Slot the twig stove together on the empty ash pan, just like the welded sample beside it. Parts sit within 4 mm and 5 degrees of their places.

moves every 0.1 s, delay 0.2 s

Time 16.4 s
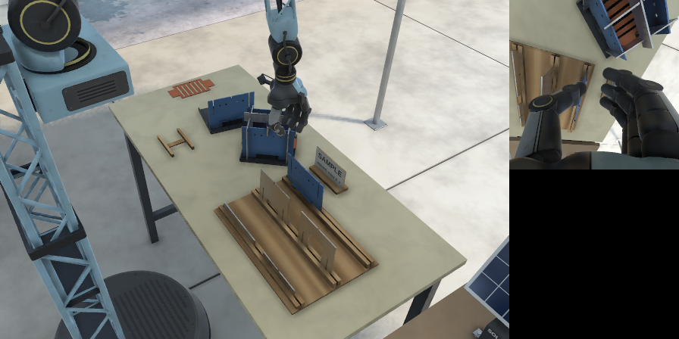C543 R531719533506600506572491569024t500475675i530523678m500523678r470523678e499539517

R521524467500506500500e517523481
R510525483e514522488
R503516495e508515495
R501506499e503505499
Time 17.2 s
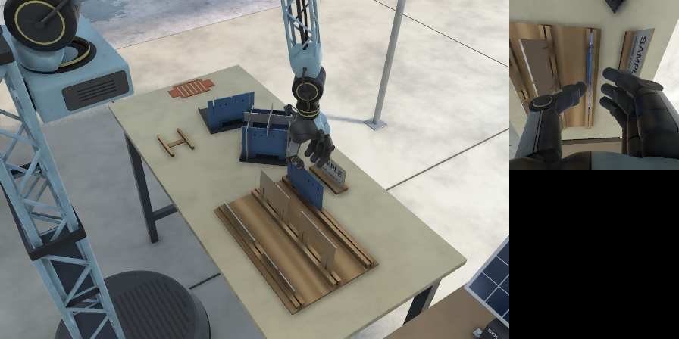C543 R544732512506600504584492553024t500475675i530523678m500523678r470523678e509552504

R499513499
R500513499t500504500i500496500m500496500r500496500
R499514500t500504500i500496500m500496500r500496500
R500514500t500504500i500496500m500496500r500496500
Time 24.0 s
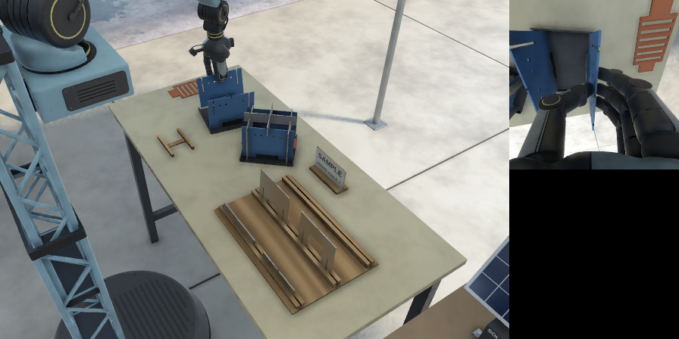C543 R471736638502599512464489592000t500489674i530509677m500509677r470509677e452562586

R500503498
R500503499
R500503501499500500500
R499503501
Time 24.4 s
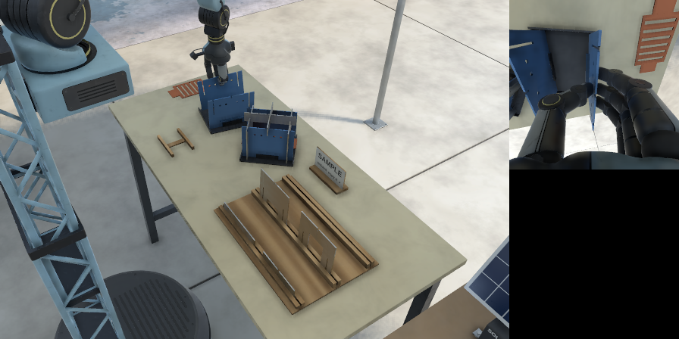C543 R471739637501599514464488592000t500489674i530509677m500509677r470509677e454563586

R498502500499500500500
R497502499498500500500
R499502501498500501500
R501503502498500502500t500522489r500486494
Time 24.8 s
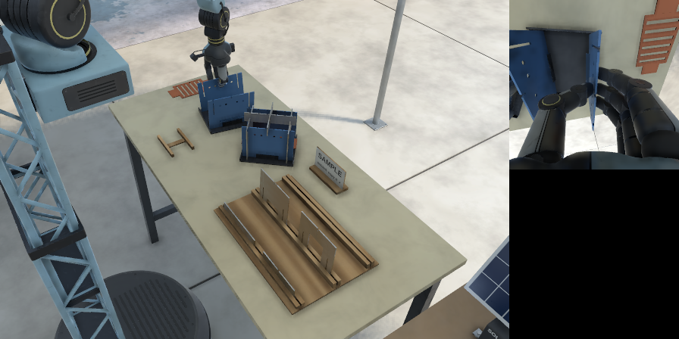C543 R471741637501599512464489592000t500489674i530509677m500509677r470509677e454565587

R504502502498500503500
R504501502498500503500
R503501502
R501502500499500501500
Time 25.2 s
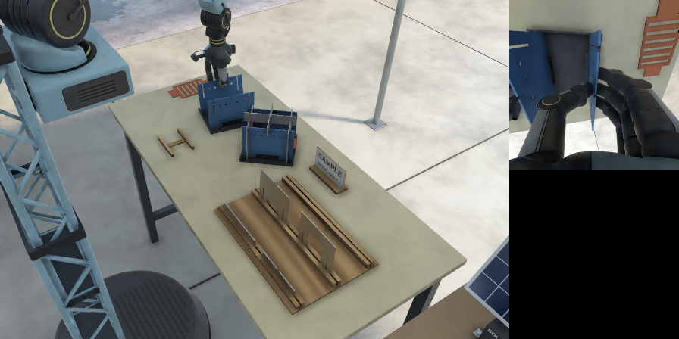C543 R471743638499600509464491593000t500489675i530509678m500509677r470509677e455568587

R500501500
hold
hold
R500500500t500516493i500491496m500490496r500490496
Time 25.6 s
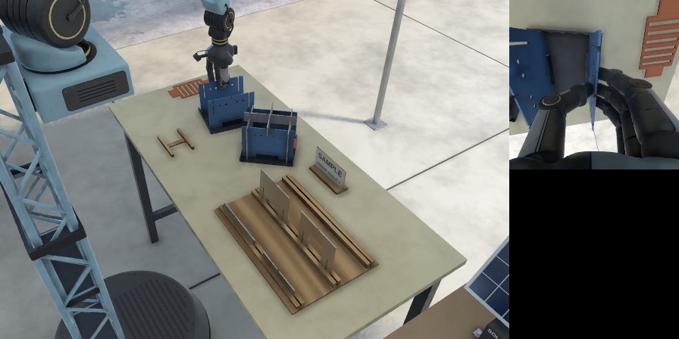C543 R472744638497600507464492593000t500489675i530509678m500509677r470509678e456570587

R500499500t500505498i500497499m500497499r500497499
Rt500499500i500501500m500501500r500501500
hold
Ri500501500m500501500r500501500
R501499499t500500499i500501500
Rt500497499i500503499m500503499r500503499
R500497500t500492500i500508500m500509500r500509500
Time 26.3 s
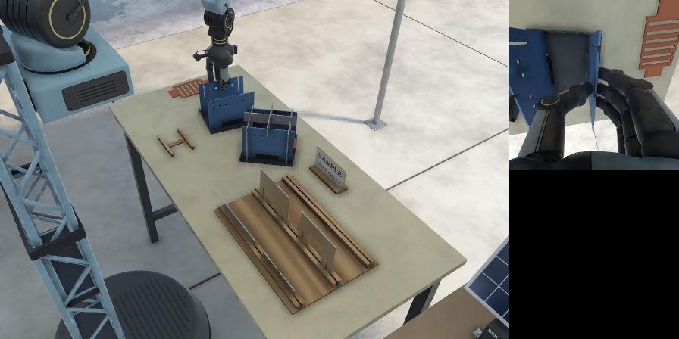C543 R472744638497600507464492593001t500486675i530511678m500511678r470511678e456570587

R499491500t500487501i500511500m500512500r500512500
R499481500500501500500t500487501i500512501m500513501r500513501
R497467503500502500500t500490500i500510500m500510500r500510500
R493459508500506500500t500494500
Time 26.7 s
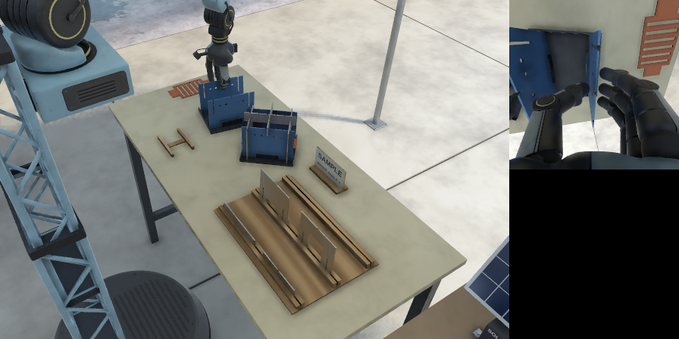C543 R472741638497600508464492593019t500478675i530519678m500520678r470520678e456569587

R480469521499516500500
R469486533498526500500r500501500
R463497540497532500500
R463500541497533500500
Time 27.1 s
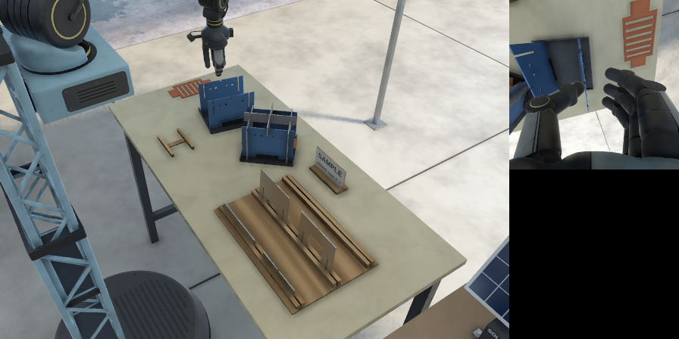C543 R466727644498600508480492598034t500470676i530527678m500528678r470528678e449557586

R464503539498533500500
R466507538498533500500
R467516536498534500500
R470525533498534500500
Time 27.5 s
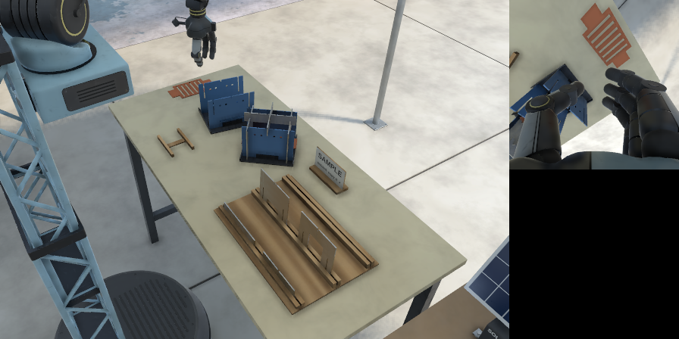C543 R451728661501600504529496596035t500470676i530527678m500528678r470528678e425563597

R476535526499533501500
R483543519500532501500e475554512
R490550512500527501500
R493552507500520500500
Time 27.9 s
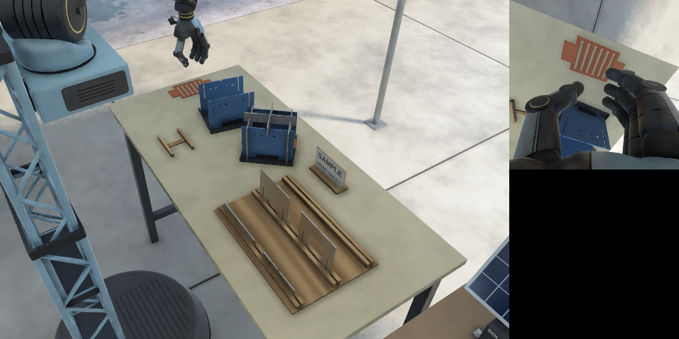C543 R439740674501600500571499570035t500470676i530528678m500528678r470528678e407581605

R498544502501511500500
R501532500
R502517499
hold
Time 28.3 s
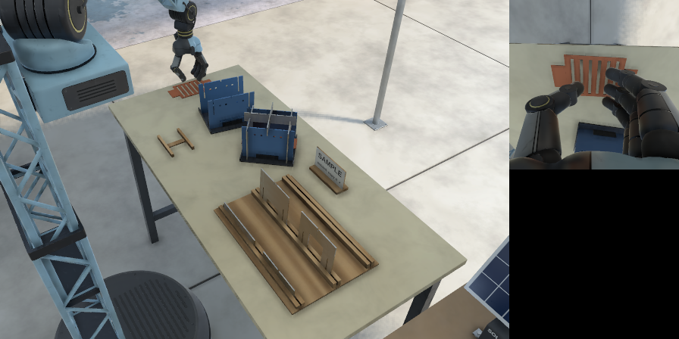C543 R436759677500600499587500550035t500470676i530528678m500528678r470528678e403603607

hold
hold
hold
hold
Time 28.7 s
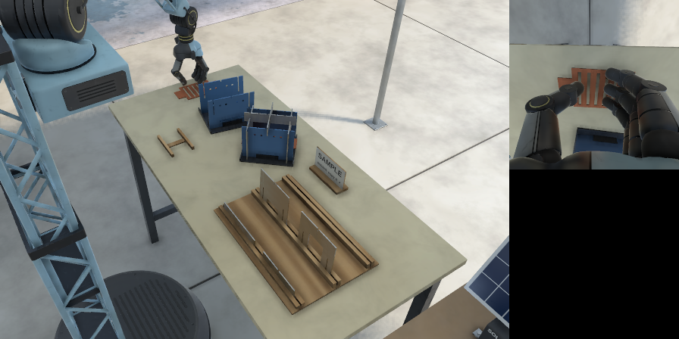C543 R437762677500600500586500550035t500470676i530528678m500528678r470528678e404607607

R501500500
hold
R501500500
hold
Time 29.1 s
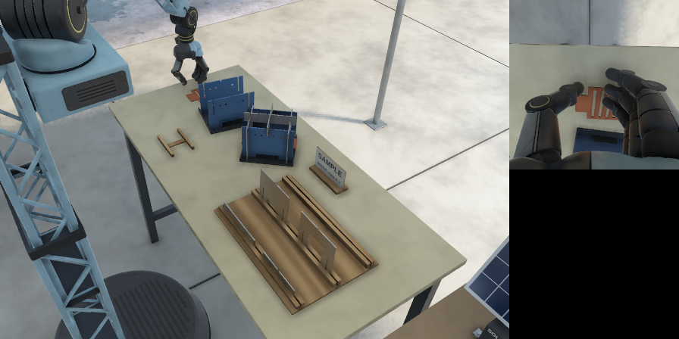C543 R437762677500600500586500550035t500470676i530528678m500528678r470528678e404607607

hold
R507500497
R515500494
R524500490500501500500
R531499488500502500500
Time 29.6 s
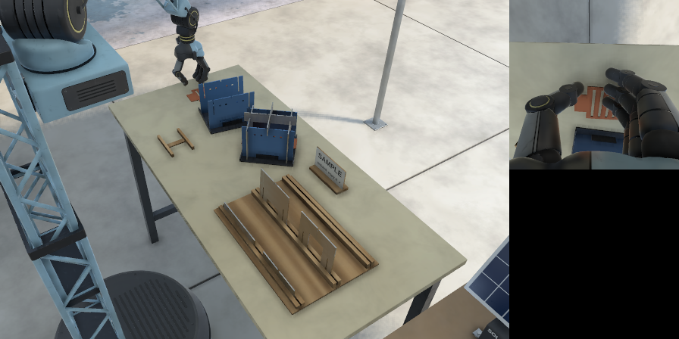C543 R439763676500600500586500550035t500470676i530528678m500528678r470528678e405607607

R534499487500502500500
R533500487500502500500
R527500489
R519499492
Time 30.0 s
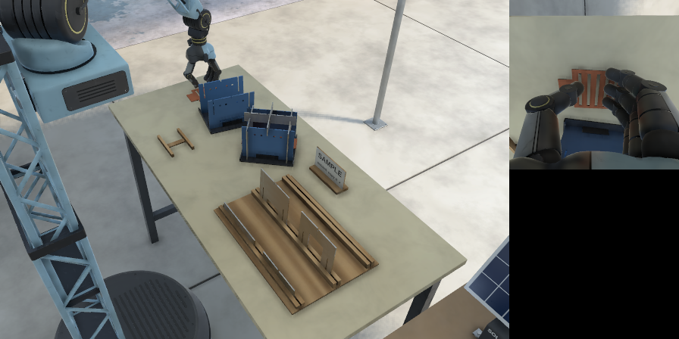C543 R452763671500600500588500548035t500470676i530528678m500528678r470528678e413606606

R509499496
hold
hold
R500500500
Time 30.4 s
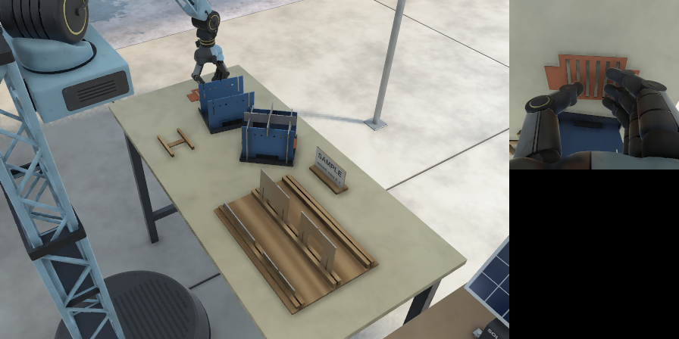C543 R458763669500600500588500548035t500470676i530528678m500528678r470528678e419605605

hold
R500502500
R500504500
R500506499
R500506500
R500506500
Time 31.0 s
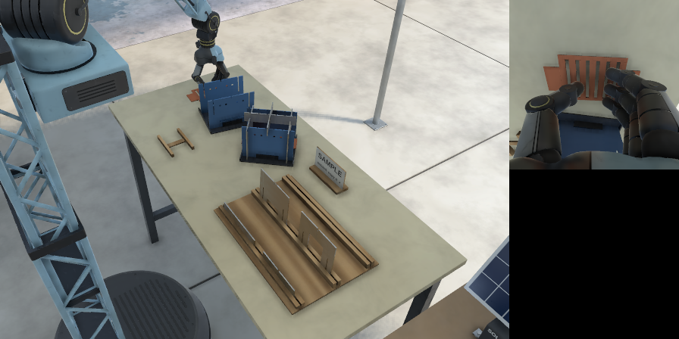C543 R458764669500600500588500548035t500470676i530528678m500528678r470528678e419606605

R500505499
R500505499
R500505500
R500505500
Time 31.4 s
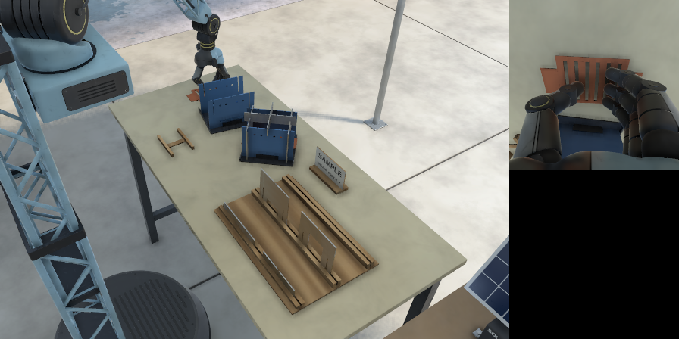C543 R458766669500600500588500548035t500470676i530528678m500528678r470528678e419608605

R500504500
R500504500
R500500500
R500499499m500500501
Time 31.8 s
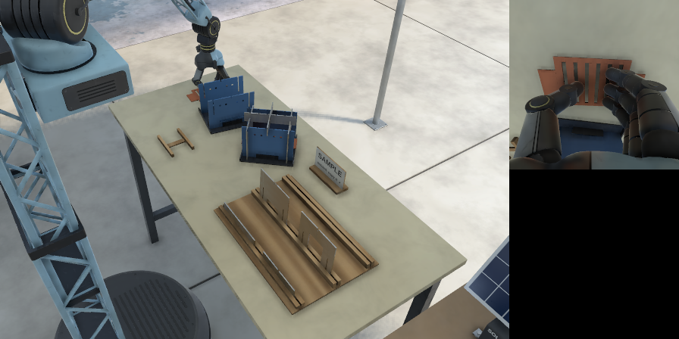C543 R458768669500600500588500548035t500470676i530527678m500528678r470528678e419611605

hold
hold
hold
hold
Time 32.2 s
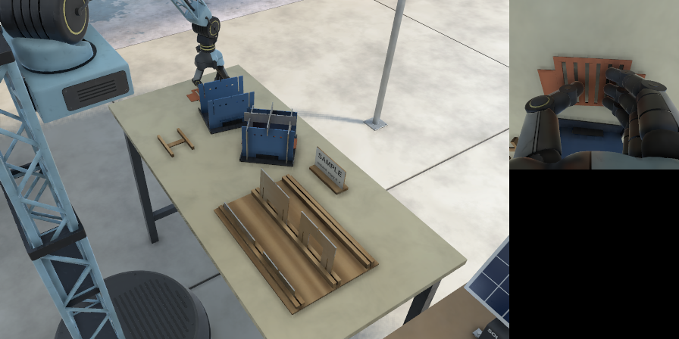C543 R458768669500600500588500548034t500470676i530527678m500528678r470528678e419610605

Rm500499499
R500500500t500503500i500497500m500496499r500497500
Rt500504500i500496500m500495500r500496500
Rt500504500r500495500
Rt500504500i500496500m500496500r500496500
Rt500499500i500496500m500501500r500499500
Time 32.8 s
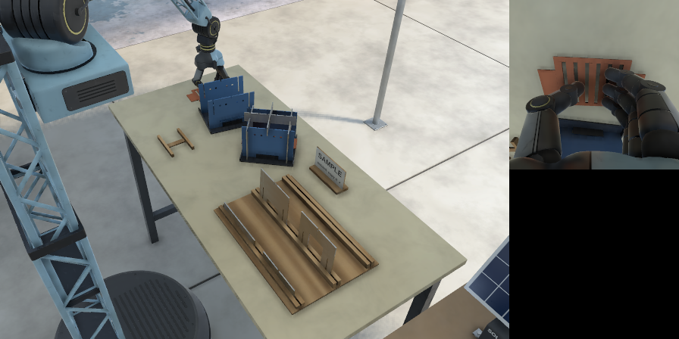C543 R458768669500600500588500548029t500472675i530525678m500524678r470526678e419610605

Rt500501500i500501500m500499500
R500501499t500511496i500495498m500494498r500495498
Rt500520493i500491497m500489497r500490497
Rt500526489i500487495m500485495r500486495
R500501500
hold
Ri500487496
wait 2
R500492499
R500482499
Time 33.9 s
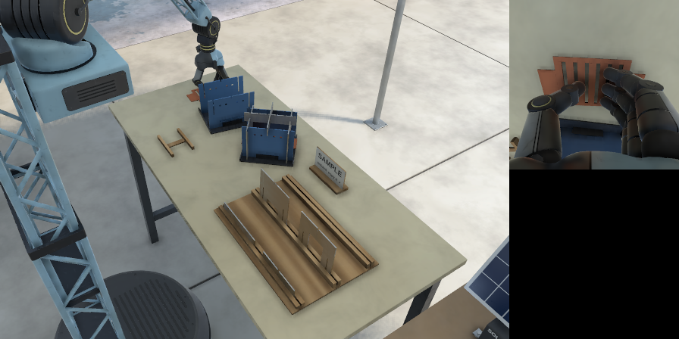C543 R458768669500600500588500548028t500472676i530524678m500524678r470524678e419611605

R501466500500501500500
R501454497500502500500
R503444494500503500500
R506440488499503500500
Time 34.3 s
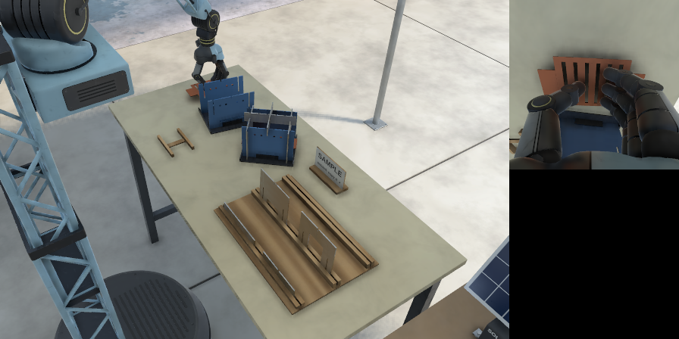C543 R459759668500600500588500547028t500472676i530524678m500524678r470524678e419603605

R511442479499503501500
R515448469499503501500
R520460458499504500500e510451486
R523472451499504500500e515460485
